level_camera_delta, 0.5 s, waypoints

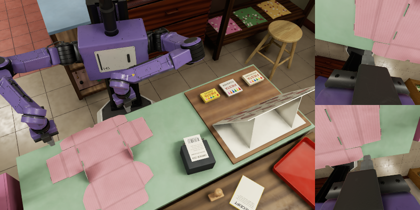R -475 959 477, -5 100 -3, -88 -5 -47, 0. L -150 957 653, 4 100 2, -88 5 -47, 0. Base. Camera 1031, 0 82 58, 100 1 0

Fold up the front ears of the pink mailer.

R498555501500500500500 L500557499500500500500 B500500500
